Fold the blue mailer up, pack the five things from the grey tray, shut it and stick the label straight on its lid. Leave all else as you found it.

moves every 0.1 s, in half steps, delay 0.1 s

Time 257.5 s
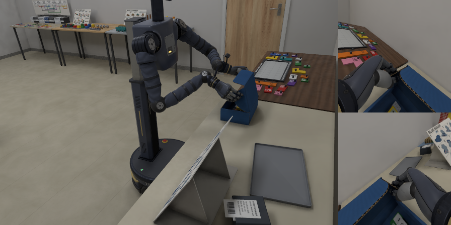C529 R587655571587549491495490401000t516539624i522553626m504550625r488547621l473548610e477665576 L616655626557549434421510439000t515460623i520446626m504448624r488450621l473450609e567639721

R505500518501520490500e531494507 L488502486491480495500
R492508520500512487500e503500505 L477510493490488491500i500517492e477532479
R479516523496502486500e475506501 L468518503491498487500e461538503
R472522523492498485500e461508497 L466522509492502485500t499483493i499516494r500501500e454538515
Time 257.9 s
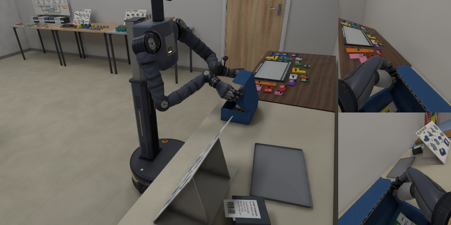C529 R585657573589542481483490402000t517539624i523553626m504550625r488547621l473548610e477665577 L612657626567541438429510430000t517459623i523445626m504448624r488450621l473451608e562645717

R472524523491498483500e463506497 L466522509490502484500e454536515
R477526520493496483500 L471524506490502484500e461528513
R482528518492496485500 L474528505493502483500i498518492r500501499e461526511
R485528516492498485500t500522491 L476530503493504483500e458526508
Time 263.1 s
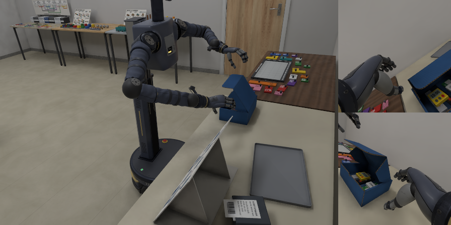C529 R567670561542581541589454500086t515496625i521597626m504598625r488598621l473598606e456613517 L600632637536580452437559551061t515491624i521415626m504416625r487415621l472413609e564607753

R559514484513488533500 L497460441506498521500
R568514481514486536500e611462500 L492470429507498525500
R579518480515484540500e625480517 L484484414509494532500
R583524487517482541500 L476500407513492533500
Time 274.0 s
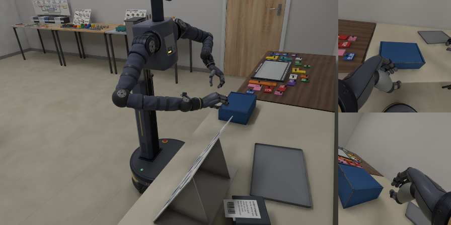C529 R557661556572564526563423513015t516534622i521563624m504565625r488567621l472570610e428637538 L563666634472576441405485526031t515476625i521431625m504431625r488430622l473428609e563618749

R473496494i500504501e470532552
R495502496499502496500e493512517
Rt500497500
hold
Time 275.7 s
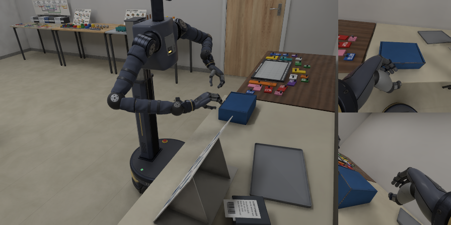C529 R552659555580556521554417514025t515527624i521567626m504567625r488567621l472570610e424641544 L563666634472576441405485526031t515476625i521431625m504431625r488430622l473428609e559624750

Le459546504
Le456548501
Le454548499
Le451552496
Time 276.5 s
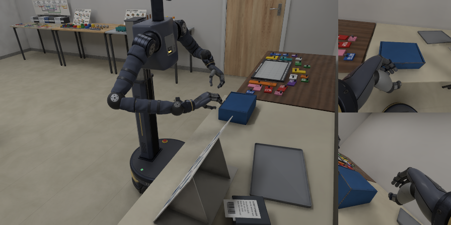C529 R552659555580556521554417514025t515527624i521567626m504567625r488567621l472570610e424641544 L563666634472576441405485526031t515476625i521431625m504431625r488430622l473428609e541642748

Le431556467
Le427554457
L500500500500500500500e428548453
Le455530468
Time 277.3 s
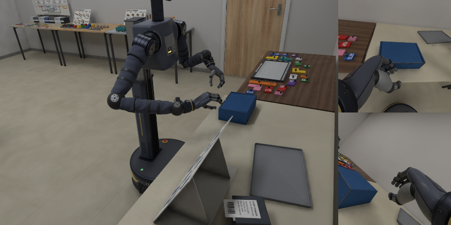C529 R552659555580556521554417514025t515527624i521567626m504567625r488567621l472570610e424641544 L563666634472576441405485526031t515476625i521431625m504431625r488430622l473428609e520658736

B500500499
B500500495
B500500489
B500500481
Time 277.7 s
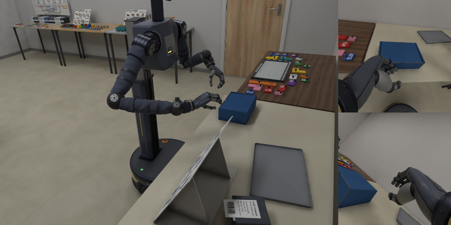C529 R551659553580556520554417514025t515527624i521567626m504567625r488567621l472570610e422641545 L563666633471576442405485527031t515476625i521431625m504431625r488430622l473428609e521658735

B500500474
R499500498 B500500467
B500500460
R498500499 L501500498 B500500454
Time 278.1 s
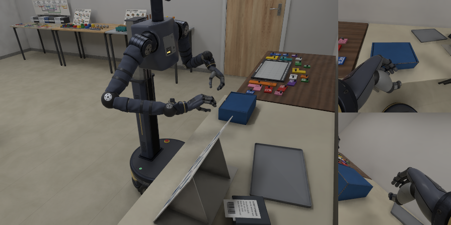C529 R542659547582556514555417509025t515527624i521567626m504567625r488567621l472570610e415641548 L561666625467576444407485535031t515476625i521431625m504431625r488430622l473428609e526658732

B500500448
L498500499 B500500443
B500500438
B500500434
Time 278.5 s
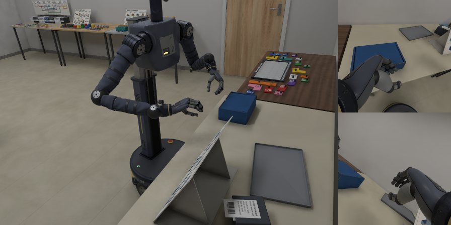C529 R524659536583556500556417500025t515527624i521567626m504567625r488567621l472570610e399641558 L555666610458576450414485549031t515476625i521431625m504431625r488430622l473428609e538658722

B501500429
B501500426
R498500499 L501500498 B500500422
B500500420
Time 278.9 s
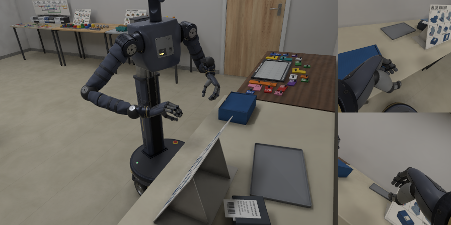C529 R493659526580556479554417486025t515527624i521567626m504567625r488567621l472570610e376641580 L542666590447576462429485569031t515476625i521431625m504431625r488430622l473428609e554658700

B500500418
B500500417
B500500416
B501500417
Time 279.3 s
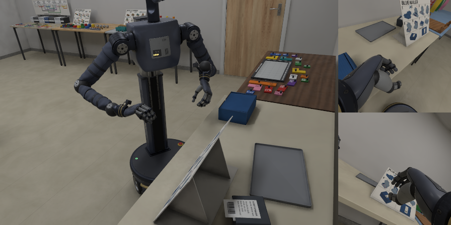C529 R464659524574556462550417475025t515527624i521567626m504567625r488567621l472570610e364641599 L526666575440576475446485583031t515476625i521431625m504431625r488430622l473428609e561658683

B501500417
B500500418
B500500420
B500500423
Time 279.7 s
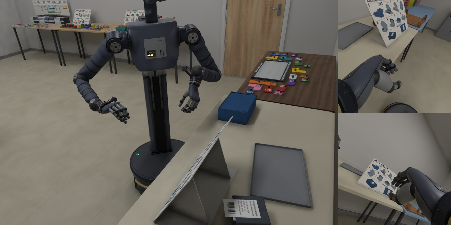C529 R432659528562556445542417463025t515527624i521567626m504567625r488567621l472570610e353641626 L504666563436576491469485594031t515476625i521431625m504431625r488430622l473428609e565658658

B500500426
B500500429
B501500434
B501500439
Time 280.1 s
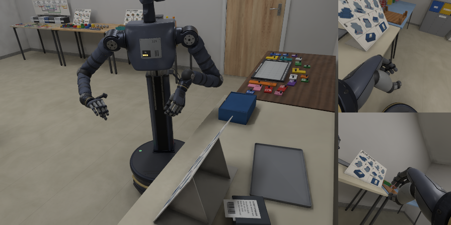C529 R402659541547556431531417454025t515527624i521567626m504567625r488567621l472570610e350641659 L481666557435576507493485599031t515476625i521431625m504431625r488430622l473428609e563658631

R502500499 B500500444
B500500449
B500500455
B500500462
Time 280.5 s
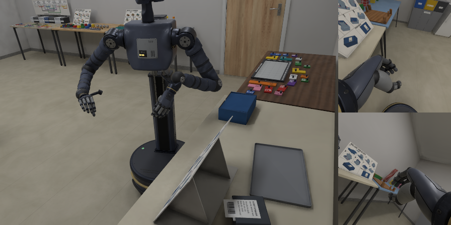C529 R386659553535556425524417449025t515527624i521567626m504567625r488567621l472570610e353641677 L466666556437576517508485598031t515476625i521431625m504431625r488430622l473428609e558658617

L502500501 B500500468
B500500475
R501500498 B500500482
B500500489
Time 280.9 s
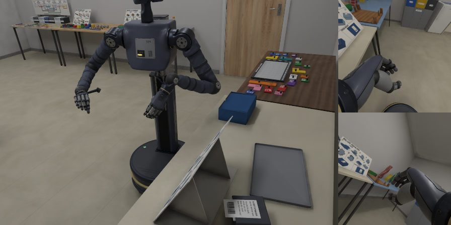C529 R378659559530556423520417448025t515527624i521567626m504567625r488567621l472570610e355641685 L459666557439576522516485598031t515476625i521431625m504431625r488430622l473428609e556658611

R502500499 B501500496
B505500500
B512500501
B521500500
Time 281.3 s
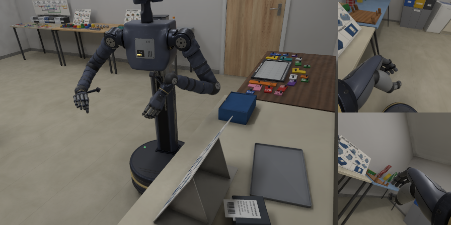C529 R377659558529556422519417448025t515527624i521567626m504567625r488567621l472570610e354641685 L457666555439576522517485597031t515476625i521431625m504431625r488430622l473428609e554658607

R497502495 L499502496 B529500500
B536500499
B543500499
B549500499
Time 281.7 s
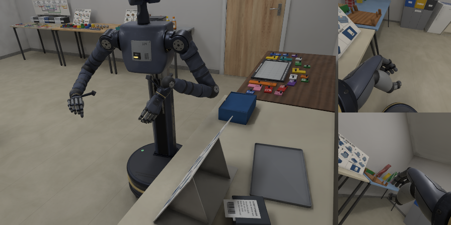C529 R372659543529556422519417448025t515527624i521567626m504567625r488567621l472570610e349641670 L452666540439576522517485597031t515476625i521431625m504431625r488430622l473428609e549658593

B555500500
B560500500
B564500500
B567500500
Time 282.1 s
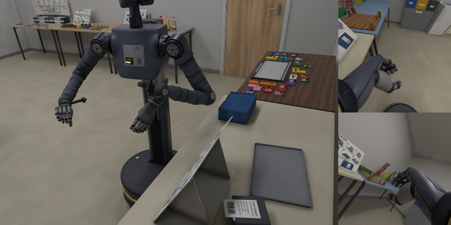C529 R363659519529556422519417448025t515527624i521567626m504567625r488567621l472570610e341641646 L443666516439576522517485597031t515476625i521431625m504431625r488430622l473428609e541658568

B569500501
B570500501
B570500501
B570500501
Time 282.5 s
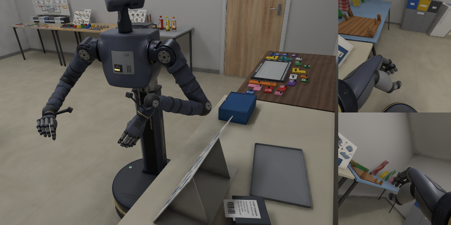C529 R354659493529556422519417448025t515527624i521567626m504567625r488567621l472570610e333641624 L434666490439576522516485597031t515476625i521431625m504431625r488430622l473428609e533658547

B568500500
B565500500
B561500500
B556500501
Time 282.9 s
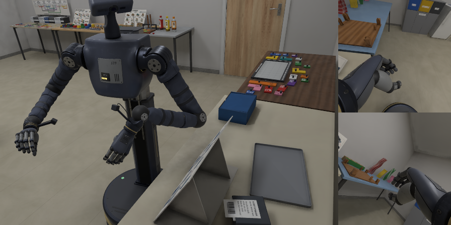C529 R343659462529556422520417448025t515527624i521567626m504567625r488567621l472570610e321641589 L424666459439576522516485597031t515476625i521431625m504431625r488430622l473428609e521658512

B551500501
B545500501
B538500500
B531500500
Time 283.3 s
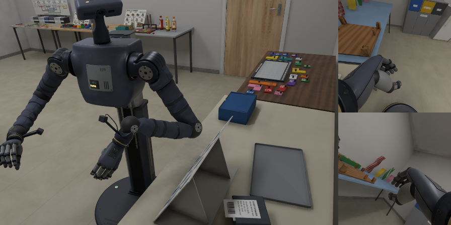C529 R337659443529556423520417447025t515527624i521567626m504567625r488567621l472570610e314641570 L417666440439576522516485597031t515476625i521431625m504431625r488430622l473428609e514658494

B523500500
B515500500
hold
B501500504
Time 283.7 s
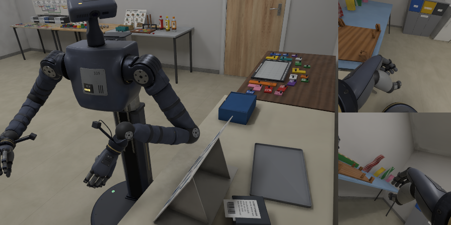C529 R334659436529556422520417447025t515527624i521567626m504567625r488567621l472570610e312641564 L415666433439576522516485597031t515476625i521431625m504431625r488430622l473428609e512658487

B500500511
B500500520
B500500529
L502500499 B500500537
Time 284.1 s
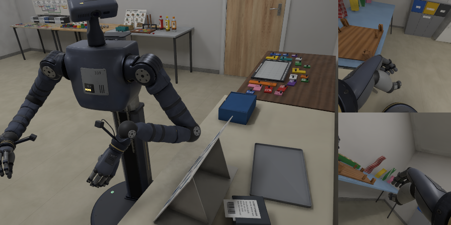C529 R338659433532556424522417448025t515527624i521567626m504567625r488567621l472570610e311641560 L419666434438576520512485598031t515476625i521431625m504431625r488430622l473428609e513658489

R502500499 B500500544
B500500551
B500500558
B500500564
